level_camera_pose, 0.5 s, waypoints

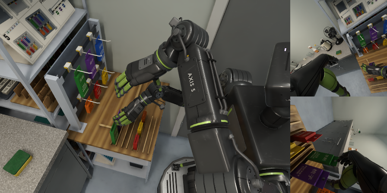R -87 847 499, -76 62 19, -26 -1 -97, 62, tips 15 9 125, 21 86 126, 4 85 126, -12 86 122, -28 87 109. L 2 462 370, 0 100 0, 100 0 -2, 96, tips 15 12 123, 21 -106 124, 4 -106 125, -13 -107 122, -28 -104 102. Base. Camera 1044, 3 80 59, 100 -4 0
R478712375424562519474499403062t500500500i500500500m500500500r500500500l500500500 L500615343500600500600500498096t500500500i500500500m500500500r500500500l500500500 B500500500

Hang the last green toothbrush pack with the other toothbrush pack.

R476719363432571518475501403061t500499500i500501500 L500615342
